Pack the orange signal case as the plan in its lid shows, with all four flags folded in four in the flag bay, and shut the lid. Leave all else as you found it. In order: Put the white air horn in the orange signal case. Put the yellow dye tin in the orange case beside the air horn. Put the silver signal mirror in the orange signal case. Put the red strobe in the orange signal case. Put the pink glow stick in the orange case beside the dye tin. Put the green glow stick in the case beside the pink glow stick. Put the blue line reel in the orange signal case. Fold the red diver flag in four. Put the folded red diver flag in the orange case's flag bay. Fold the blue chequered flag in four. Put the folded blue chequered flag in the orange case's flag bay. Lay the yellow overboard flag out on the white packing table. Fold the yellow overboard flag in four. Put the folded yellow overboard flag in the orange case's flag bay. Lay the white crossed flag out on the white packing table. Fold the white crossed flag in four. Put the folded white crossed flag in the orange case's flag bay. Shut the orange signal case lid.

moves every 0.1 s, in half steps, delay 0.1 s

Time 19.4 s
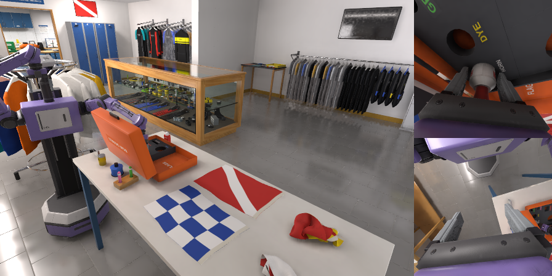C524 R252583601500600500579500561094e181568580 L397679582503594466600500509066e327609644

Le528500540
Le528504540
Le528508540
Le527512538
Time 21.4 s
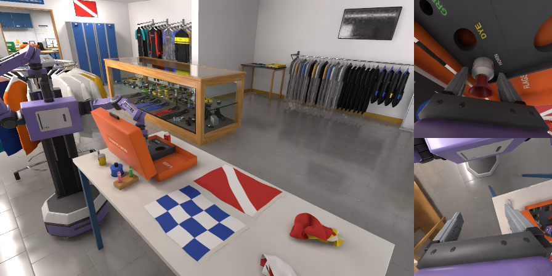C524 R252583601500600500579500561094e181568580 L397670584503594466600500509066e341615666

L490408520501498502500
L482420528503494501500
L470444543503490501500
L457470558505486502500e503466591
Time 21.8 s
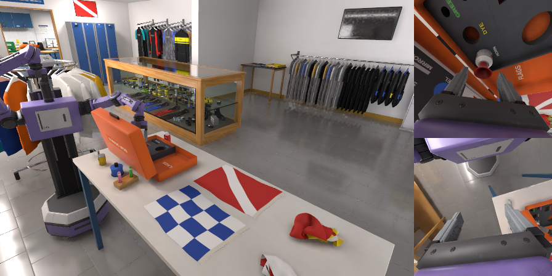C524 R252583601500600500579500561094e181568580 L396656586503594466600500509066e339609668

L444496573507480501500e504474611
L435512582508478503500e502484616
L428522585508476503500e498490616
L427526588509476505500e493498612
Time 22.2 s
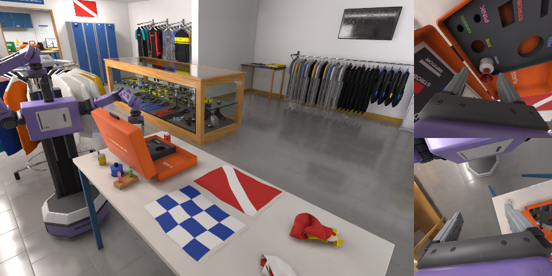C524 R252583601500600500579500561094e181568581 L389653596506595470598500519066e340604683

L425528589509474505500e491508606
L424528587509474505500e489516598
L422528579511474504500e491528588
L419526567511472504500
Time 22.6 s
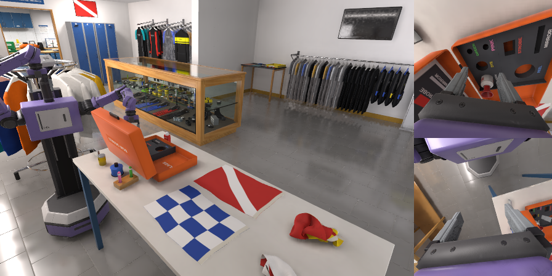C524 R252583601500600500579500561094e181568580 L378657610508596474595500532066e339605701

L413522550512468506500
L406520531510464506500
L400516512510460506500
L397514498510458506500
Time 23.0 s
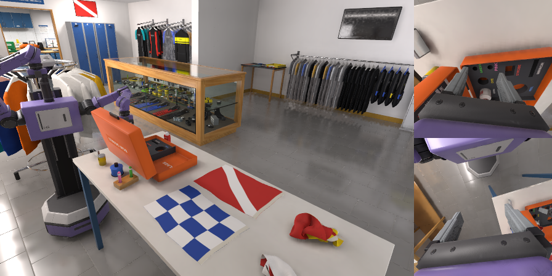C524 R252583601500600500579500561094e181568580 L366660619510598481589500546066e338608711

L398512486510456506500
L404510479507456506500e487450464
L415506470504456503500e486448456
L425504463502456499500
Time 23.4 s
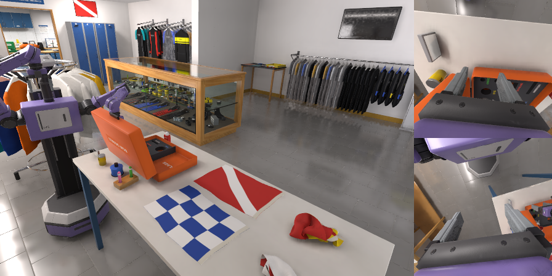C524 R252583601500600500579500561094e181568580 L350662618511599488576500565066e336601708

L437502455497456495500
L444500451497456493500
L447500448494456492500
L448500447494456492500
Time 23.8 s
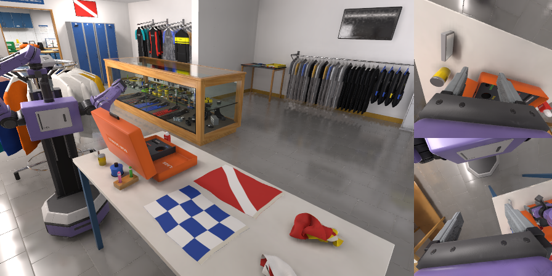C524 R252583601500600500579500561094e181568581 L339663612515598491558499581066e333592700

L448500447494456492500
L450500446496456491500
L456500444495456489500
L461502441496456486500
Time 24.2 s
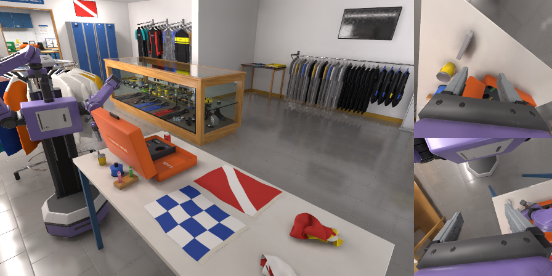C524 R252583601500600500579500561094e181568581 L331663604522597493537499593066e326583688

L473504438497458484500
L484504433498460481500e442476397
L496506427498464477500e442488392
L503508423499464474500e441500389
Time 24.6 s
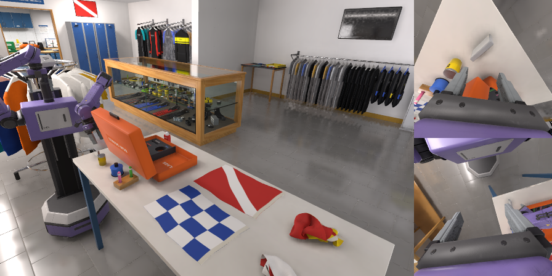C524 R252583601500600500579500561094e181568581 L326663595531595497514498599066e316576673

L509508421501464473500
L511508422500464471500
L514510422501466473500
L515512424501468473500
